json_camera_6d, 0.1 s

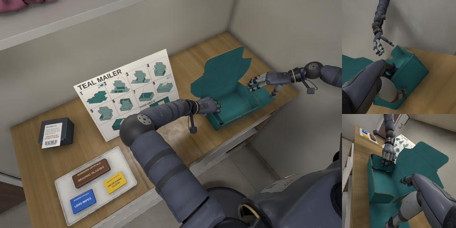R 438 -106 947, -33 48 81, -94 -26 -23, 96, tips 15 -17 121, 21 106 124, 4 111 123, -12 111 119, -27 106 101. L 194 -3 955, 28 23 93, -92 34 20, 34, tips 16 -24 124, 22 -76 126, 4 -72 125, -12 -66 121, -28 -69 109. Base. Camera 870, -1 -50 -86
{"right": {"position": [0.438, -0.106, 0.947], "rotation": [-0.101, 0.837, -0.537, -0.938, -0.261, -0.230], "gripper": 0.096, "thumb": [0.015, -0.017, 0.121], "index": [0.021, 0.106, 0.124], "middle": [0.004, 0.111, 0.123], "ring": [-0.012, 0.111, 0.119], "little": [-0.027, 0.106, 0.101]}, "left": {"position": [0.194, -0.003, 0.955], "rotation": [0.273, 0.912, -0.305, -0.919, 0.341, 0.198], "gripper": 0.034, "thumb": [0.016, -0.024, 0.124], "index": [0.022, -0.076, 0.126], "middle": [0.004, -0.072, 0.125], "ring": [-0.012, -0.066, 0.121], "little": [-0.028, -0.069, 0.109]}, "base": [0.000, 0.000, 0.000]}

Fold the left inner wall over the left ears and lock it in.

{"right": {"position": [0.443, -0.102, 0.954], "rotation": [0.057, 0.847, -0.529, -0.924, -0.156, -0.349], "gripper": 0.096, "thumb": [0.015, -0.017, 0.121], "index": [0.021, 0.111, 0.122], "middle": [0.004, 0.111, 0.123], "ring": [-0.012, 0.111, 0.119], "little": [-0.028, 0.109, 0.098]}, "left": {"position": [0.194, -0.003, 0.955], "rotation": [0.259, 0.916, -0.307, -0.922, 0.329, 0.205], "gripper": 0.020, "thumb": [0.015, -0.032, 0.123], "index": [0.022, -0.069, 0.125], "middle": [0.004, -0.071, 0.125], "ring": [-0.012, -0.066, 0.121], "little": [-0.028, -0.069, 0.109]}, "base": [0.000, 0.000, 0.000]}
